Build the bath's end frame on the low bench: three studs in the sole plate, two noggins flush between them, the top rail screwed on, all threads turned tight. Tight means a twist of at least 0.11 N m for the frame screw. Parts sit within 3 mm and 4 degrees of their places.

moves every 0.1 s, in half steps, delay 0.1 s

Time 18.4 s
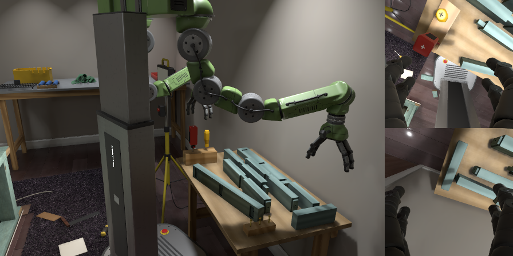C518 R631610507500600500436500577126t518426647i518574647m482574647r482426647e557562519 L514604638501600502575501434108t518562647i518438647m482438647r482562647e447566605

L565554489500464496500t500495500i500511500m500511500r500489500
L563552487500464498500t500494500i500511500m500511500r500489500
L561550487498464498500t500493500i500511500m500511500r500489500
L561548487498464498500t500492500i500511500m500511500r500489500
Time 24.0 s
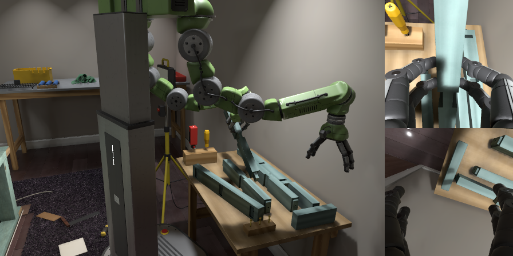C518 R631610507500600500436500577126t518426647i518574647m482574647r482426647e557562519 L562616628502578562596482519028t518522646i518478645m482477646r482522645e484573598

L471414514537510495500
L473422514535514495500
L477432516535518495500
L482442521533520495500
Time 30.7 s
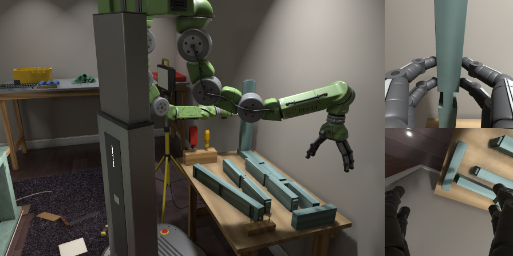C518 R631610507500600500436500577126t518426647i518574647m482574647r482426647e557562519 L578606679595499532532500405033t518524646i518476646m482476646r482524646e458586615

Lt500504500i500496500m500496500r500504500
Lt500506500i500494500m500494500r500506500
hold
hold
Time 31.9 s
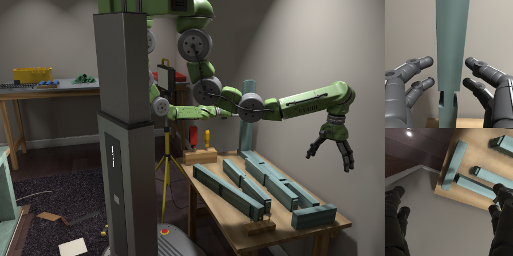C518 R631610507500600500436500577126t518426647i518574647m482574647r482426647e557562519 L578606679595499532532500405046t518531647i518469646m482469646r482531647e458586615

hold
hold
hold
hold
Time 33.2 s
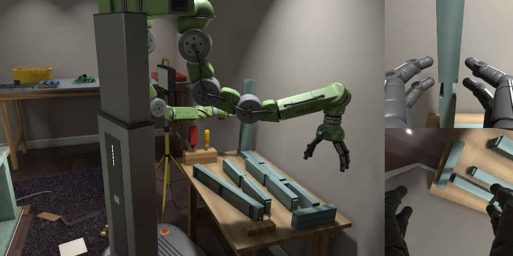C518 R629614515499600500429500570114t518435647i518565647m482565647r482435647e554565522 L570606677595499532532500405046t518531647i518469646m482469646r482531647e451587611

R465538586500468500500t500507500i500489500m500489500r500511500 L414488491500500498500
R465538590500466500500t500506500i500489500m500489500r500511500 L405480509500496496500
R465538590502466500500t500505500i500489500m500489500r500511500 L400480526498494494500
R463538587502466500500t500506500i500489500m500489500r500511500 L397488538497494492500
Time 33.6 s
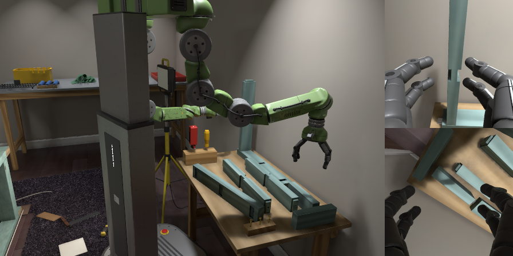C518 R623621531499600499415500553094t518443647i518553647m482553647r482447647e548570528 L553604677594498533533499406046t518531647i518469646m482469646r482531647e442586604

R461538587500466500500t500507500i500489500m500489500r500511500 L399512540495492492500
R459538587500464500500t500508500i500489500m500489500r500511500 L401534534494490494500
R459536587502464500500t500509500i500489500m500489500r500511500 L401548530493490491500
R459532585502466500500t500509500i500489500m500489500r500511500 L402552524493488489500
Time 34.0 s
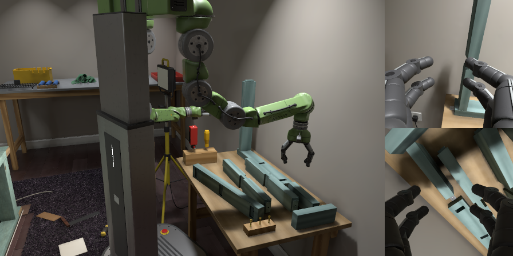C518 R615630550499600499404499529073t518452647i518540647m482540647r482460647e541574534 L531608685592496539538494408046t518531647i518469646m482469646r482531647e438586597

R457534587502466500500t500509500i500495500m500495500r500505500 L400552518493484491500
R457534585502466500500t500509500i500495500m500495500r500505500 L399546512495482492500
R455536585502466498500t500503499i500498499m500498499r500502499 L395544504495480492500
R455538583502466498500t500507499i500486497m500486497r500514497 L394540498492478493500
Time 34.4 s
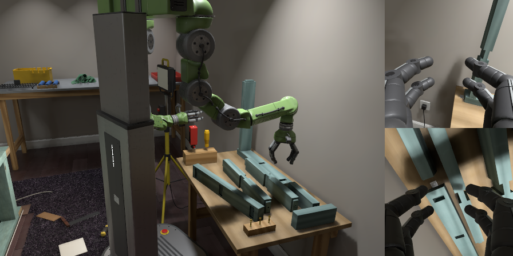C518 R606638569499600499400499503054t518463647i518533647m482533647r482467647e536577539 L510618688587492549548487413046t518531647i518469646m482469646r482531647e439587592

R455534583502466498500t500502500i500499500m500499500r500501500 L394536490491476493500
R457534581502466500500t500505500 L393530480488474495500
R463542565502472500500 L396524474488470497500
R472550546502480500500 L402516470486464497500
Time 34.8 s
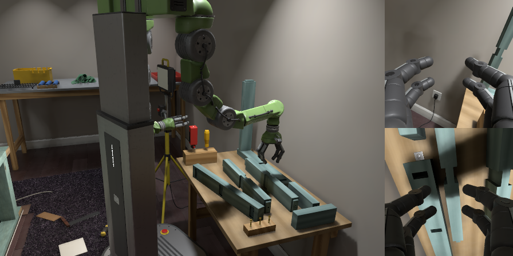C518 R596647588500600500403500476046t518468646i518530647m482530647r482470647e532579546 L484626685575494566564477426046t518531647i518469646m482469646r482531647e445585581

R484546525502488500500i500501500m500501500 L412510467486462497500
R496536506 L420504466486462499500
R500518498 L428502466486464499500
R498504498 L438500469488466499500
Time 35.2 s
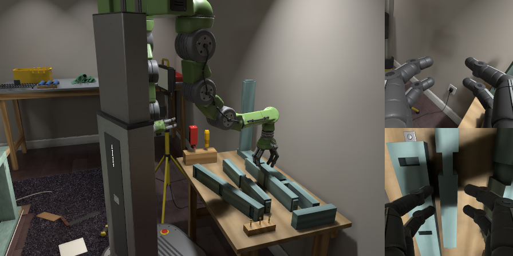C518 R594655592499600500404499471046t518469646i518531647m482531647r482469647e533580547 L466628678555502584580470448046t518531647i518469646m482469646r482531647e456579570

L454500476492472499500
L469500486494480500500
L483500493
hold
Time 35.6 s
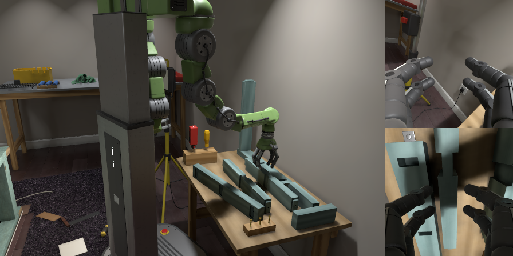C518 R594655592500600500404500471046t518469646i518531647m482531647r482469647e532580547 L459628675542506591587467462046t518531647i518469646m482469646r482531647e464576567

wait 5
R498498500
hold
hold
R500514498
R500532498
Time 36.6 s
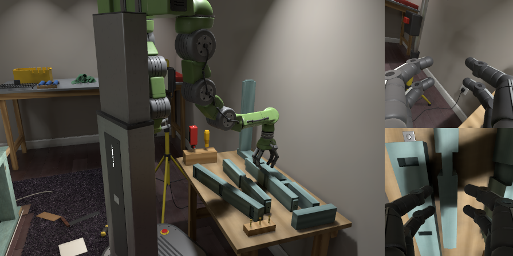C518 R594655592500600500404500471046t518469646i518531647m482531647r482469647e532580547 L459628675542506591587467462046t518531647i518469646m482469646r482531647e464576567

R500544498
R498544500500500498500t500502500i500497500m500497500r500503500
R500528500t500505500i500495500m500495500r500505500
R498512500i500495500m500495500r500505500
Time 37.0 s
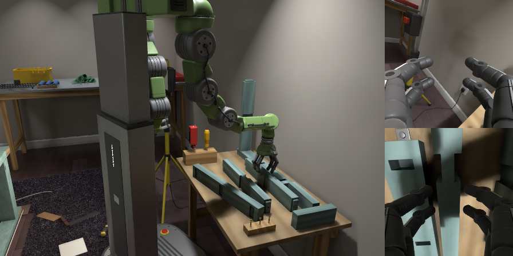C518 R594665591500600500404500471044t518470646i518530647m482530647r482470647e534581548 L459628675542506591587467462046t518531647i518469646m482469646r482531647e464576567

R498504500t500505500i500495500m500495500r500505500
Rt500504500i500495500m500495500r500505500
Rt500504500i500495500m500495500r500505500
Rt500502500i500499500m500499500r500501500
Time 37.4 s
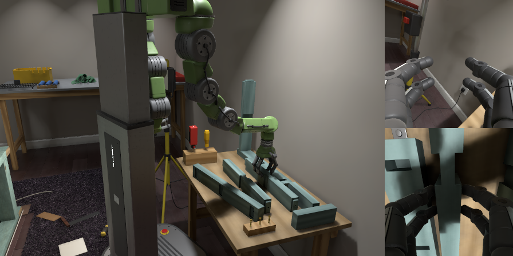C518 R594666592500600500404500471034t518475646i518525647m482525647r482475647e534581548 L459628675542506591587467462046t518531647i518469646m482469646r482531647e464576567

Rt500510497i500484495m500484495r500516495
Rt500521492i500469486m500469486r500531486
R498496498t500529486i500458477m500458477r500542477
R498476500i500460478m500460478r500541478
R500450500r500540478
R498430504498498498500t500527487
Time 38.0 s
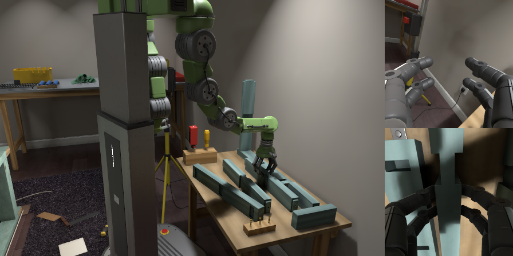C518 R594663591500600500404500471028t518478646i518522646m482522646r482478646e533581547 L459628675542506591587467462046t518531647i518469646m482469646r482531647e464576567

R492420505494496494500
R481428517487492485500
R472444528482488478500
R471456534480482474500
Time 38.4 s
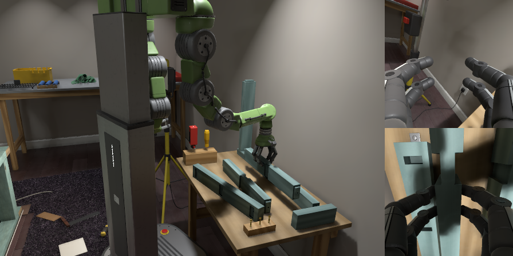C518 R593650593506600497405504468028t518478646i518522646m482522646r482478646e529581547 L459628675542506591587467462046t518531647i518469646m482469646r482531647e464576567

R479460534480480472500
R487464533480480472500
R493464534482478473500
R497464532482476473500
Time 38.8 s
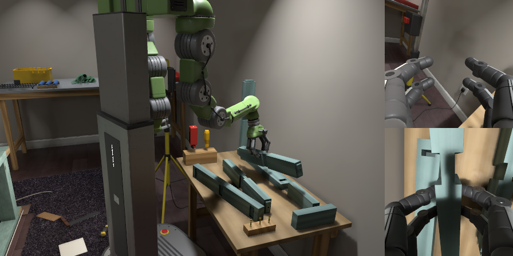C518 R589642600526595485413517454028t518478646i518522646m482522646r482478646e523580549 L459628675542506591587467462046t518531647i518469646m482469646r482531647e464576567

R499464532482476474500
R499464532484476475500
R498466530484476475500
R496466528484476473500
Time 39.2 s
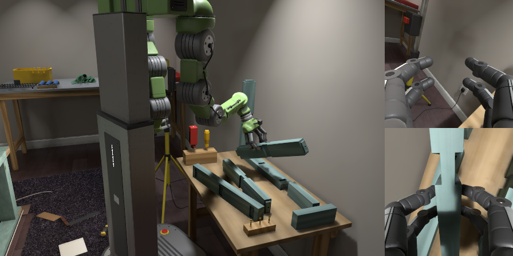C518 R590634607549585481429526434028t518478646i518522646m482522646r482478646e520580553 L459628675542506591587467462046t518531647i518469646m482469646r482531647e464576567

R494466528484476473500
R492466523484478473500
R492466523484478473500
R494466524484478471500
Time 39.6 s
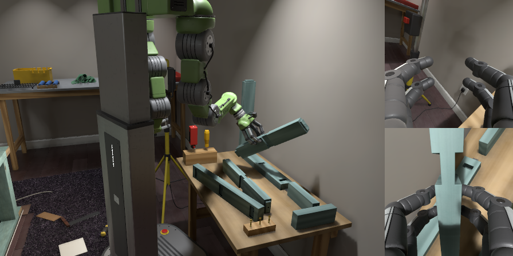C518 R589627613566573481445529422028t518478646i518522646m482522646r482478646e517580554 L459628675542506591587467462046t518531647i518469646m482469646r482531647e464576567

R494466522484478471500
R494468520484476473500
R496468520484476473500
R498472520484476473500
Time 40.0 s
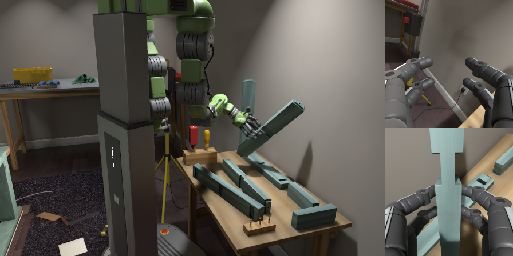C518 R589620618582556487466529411028t518478646i518522646m482522646r482478646e513581553 L459628675542506591587467462046t518531647i518469646m482469646r482531647e464576567

R500476520486476471500
R502480520486476471500
R507482519488474473500
R509486517488474473500
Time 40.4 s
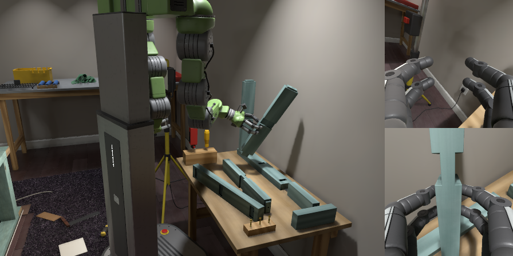C518 R590614624594535499491522403028t518478646i518522646m482522646r482478646e511583550 L459628675542506591587467462046t518531647i518469646m482469646r482531647e464576567

R509488517490474473500
R509488515490476471500
R511490511488476471500
R511492511488476471500
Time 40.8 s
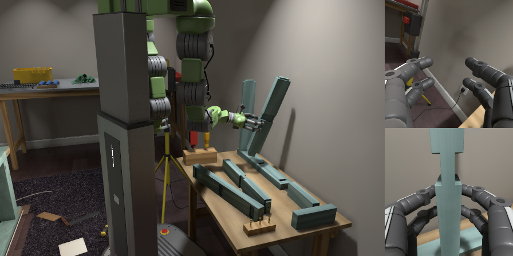C518 R593612628597517515513514402028t518478646i518522646m482522646r482478646e510585546 L459628675542506591587467462046t518531647i518469646m482469646r482531647e464576567

R507498511488476473500
R503516508490480477500
R502534506493486485500
R500540502497494492500
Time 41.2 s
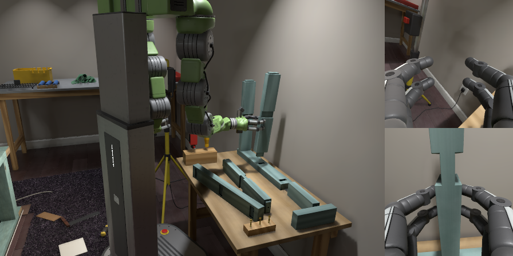C518 R594614631595502530530502405028t518478646i518522646m482522646r482478646e511587544 L459628675542506591587467462046t518531647i518469646m482469646r482531647e464576567

R500534500
R498518498
hold
hold
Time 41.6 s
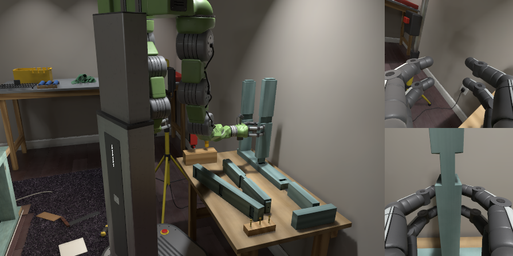C518 R595620631595500531531500405028t518478646i518522646m482522646r482478646e512587546 L459628675542506591587467462046t518531647i518469646m482469646r482531647e464576567

hold
hold
R500500500
R500504500500500496500
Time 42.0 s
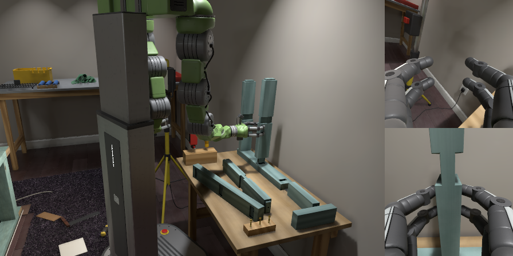C518 R595621631595500531531500405028t518478646i518522646m482522646r482478646e512587546 L459628675542506591587467462046t518531647i518469646m482469646r482531647e464576567

R500508500
R500508500502500496500
R500508498
R498506498
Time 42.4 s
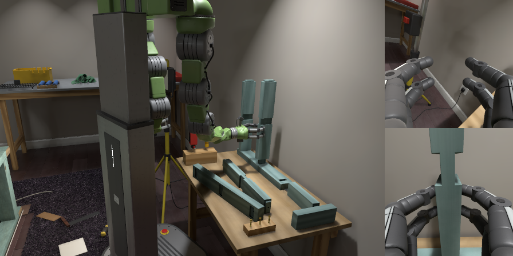C518 R595623631595498531531500405028t518478646i518522646m482522646r482478646e512587548 L459628675542506591587467462046t518531647i518469646m482469646r482531647e464576567

R498508498500500500500
R498512498
R500498500500500500500
R500496498
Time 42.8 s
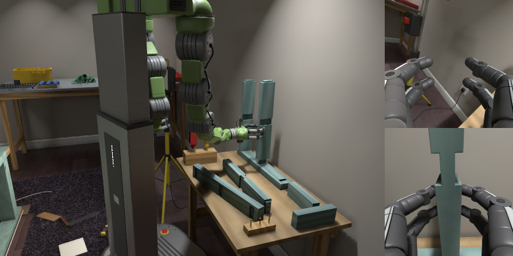C518 R595623632595497531531500405028t518478646i518522646m482522646r482478646e513587549 L459628675542506591587467462046t518531647i518469646m482469646r482531647e464576567

hold
hold
hold
hold
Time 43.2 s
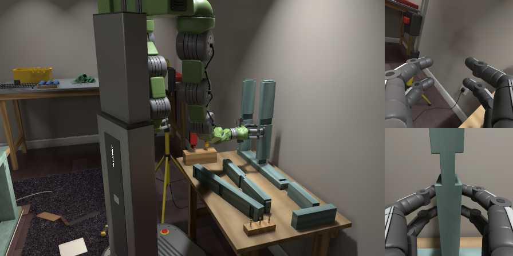C518 R595623632595498531531500405028t518478646i518522646m482522646r482478646e513587548 L459628675542506591587467462046t518531647i518469646m482469646r482531647e464576567

R498498498
R498496498
R498494498
R498494498
R496494498
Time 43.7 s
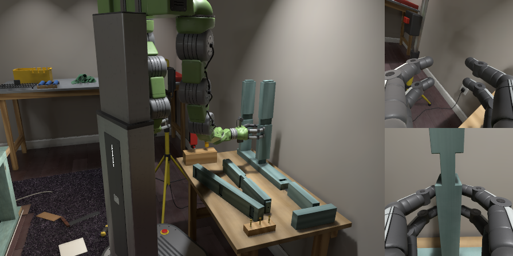C518 R595623631595498531531500405028t518478646i518522646m482522646r482478646e512587548 L459628675542506591587467462046t518531647i518469646m482469646r482531647e464576567

hold
hold
Ri500460478r500539480
hold
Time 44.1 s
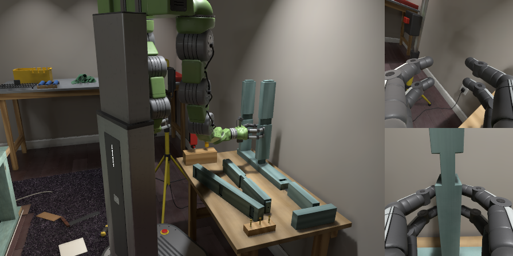C518 R594623631595498531531500405028t518478646i518522646m482522646r482478646e512587548 L459628675542506591587467462046t518531647i518469646m482469646r482531647e464576567

hold
R500500498
R500506498
R498508498
R498508500
R498508500
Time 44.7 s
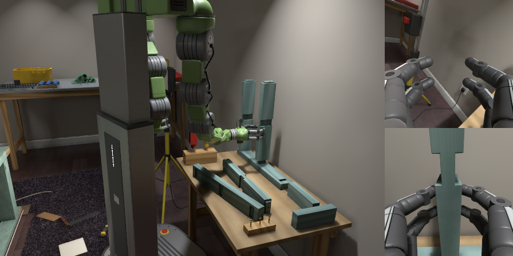C518 R595625631595498531531500405028t518478646i518522646m482522646r482478646e513587549 L459628675542506591587467462046t518531647i518469646m482469646r482531647e464576567

R500508498
R498508498
R498506500
R498508500
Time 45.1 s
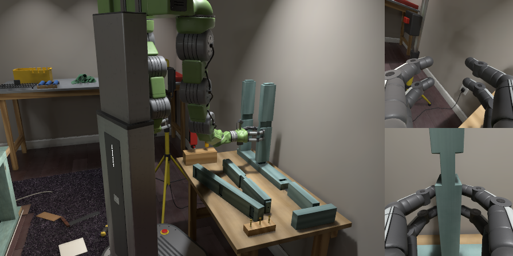C518 R595627631595498531531500405028t518478646i518522646m482522646r482478646e513587550 L459628675542506591587467462046t518531647i518469646m482469646r482531647e464576567

R500508498
R500508498
R498508500
R498508498t500526488i500461479m500462480r500537481
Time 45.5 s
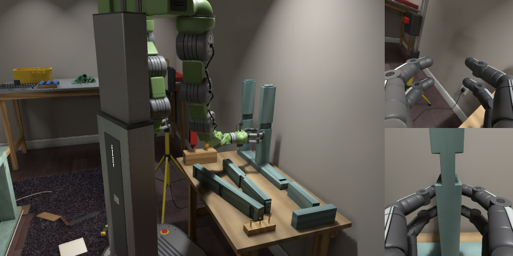C518 R595629631595498531531500405028t518478646i518522646m482522646r482478646e514587552 L459628675542506591587467462046t518531647i518469646m482469646r482531647e464576567

R498506498t500513495i500480492m500480493r500519493
Rt500499500i500500501m500499500r500500501
Ri500501500m500501500r500499500
Rt500499500i500501500m500501500r500499500
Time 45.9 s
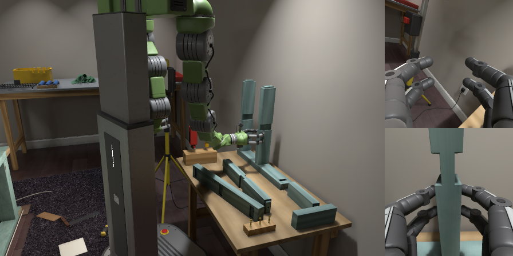C518 R595630631595498531531500405031t518476646i518523647m482524646r482476647e514586553 L459628675542506591587467462046t518531647i518469646m482469646r482531647e464576567

Rt500499500i500501500m500501500r500499500
Rt500498500i500503500m500502500r500498500
Rt500494500i500507500m500507500r500493500
Rt500494500m500506500
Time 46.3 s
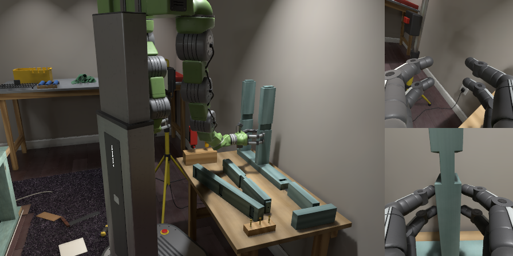C518 R595631631595498531531500405035t518474646i518525647m482525647r482475647e514586553 L459628675542506591587467462046t518531647i518469646m482469646r482531647e464576567

Rt500496501i500504500r500496500
hold
hold
hold
R479500492
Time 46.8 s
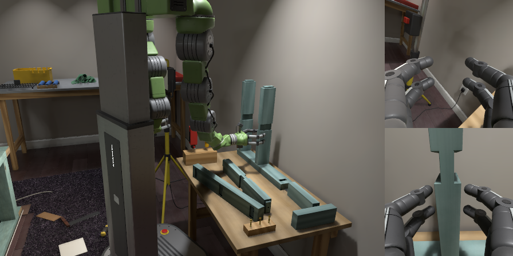C518 R595631631595498531531500405046t518469647i518531647m482531647r482469647e514586553 L459628675542506591587467462046t518531647i518469646m482469646r482531647e464576567

R455500484
R438500477
R432498475502500500500
R444502473505508508500
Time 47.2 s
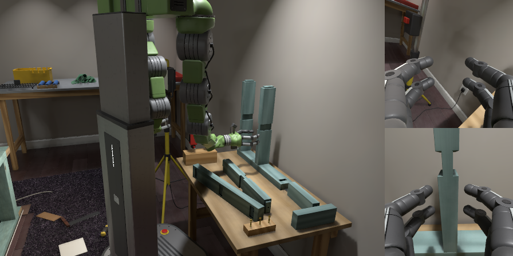C518 R584631628595498531531500405046t518469647i518531647m482531647r482469647e511588548 L459628675542506591587467462046t518531647i518469646m482469646r482531647e464576567

R460506473511516517500
R476510474514520523500
R488510479514520527500
R492510479514520527500
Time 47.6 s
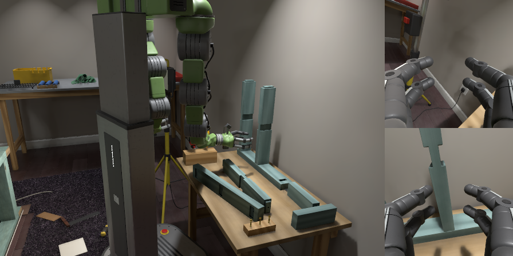C518 R577633622597509521520512403046t518469647i518531647m482531647r482469647e507589543 L459628675542506591587467462046t518531647i518469646m482469646r482531647e464576567

R492510479514522527500
R492510477516522529500
R494506477516522529500
R494506475514522527500
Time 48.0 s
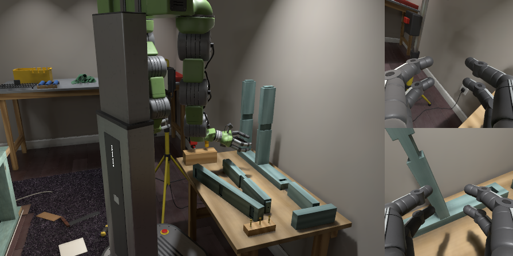C518 R575636617596528508501525403046t518469647i518531647m482531647r482469647e507588542 L459628675542506591587467462046t518531647i518469646m482469646r482531647e464576567

R492508477514522527500
R492508477514522529500
R494506477514522529500
R494506477514522527500
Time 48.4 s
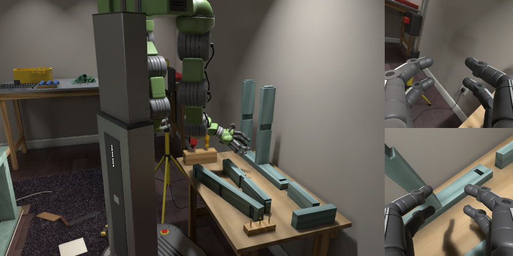C518 R573639612588548497479533408046t518469647i518531647m482531647r482469647e507587541 L459628675542506591587467462046t518531647i518469646m482469646r482531647e464576567

R492508477514522527500
R494508477514522529500
R494508475514522529500
R494508475514522529500
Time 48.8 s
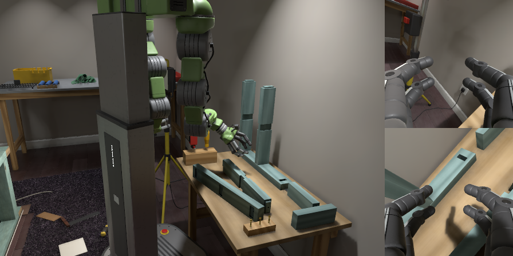C518 R572641607575566490457535417046t518469647i518531647m482531647r482469647e508586540 L459628675542506591587467462046t518531647i518469646m482469646r482531647e464576567

R492508475514522527500
R492506475514522527500
R492508475514522529500
R492506477514522529500
